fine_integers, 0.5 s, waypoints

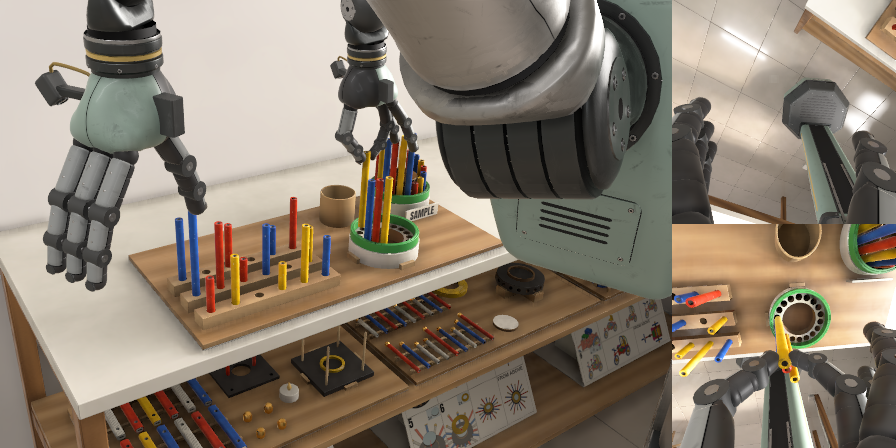R 453 -272 202, -3 -7 -100, -40 -91 8, 6, tips 0 -13 144, 23 79 144, 0 11 146, -23 80 145. L 389 290 323, 0 0 -100, 0 -100 0, 126, tips 0 76 145, 23 -74 147, 0 -74 147, -23 -74 147. Base. Camera -40 701 633, 43 -78 -46, -86 -51 5
45346,-27178,20198,30003,-6302,-304,638,0,-1281,14401,2303,7850,14446,0,1127,14571,-2303,7997,14461,38924,29039,32334,31405,10,-40,12610,0,7575,14486,2303,-7409,14652,0,-7409,14652,-2303,-7409,14652,0,0,0

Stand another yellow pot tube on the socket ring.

45339,-27150,19951,30005,-6307,-262,0,0,-380,14050,2303,7863,14440,0,-169,14006,-2303,7960,14479,38856,29058,32351,31406,16,-22,12610,0,7575,14486,2303,-7410,14652,0,-7410,14652,-2303,-7410,14652,3,5,1
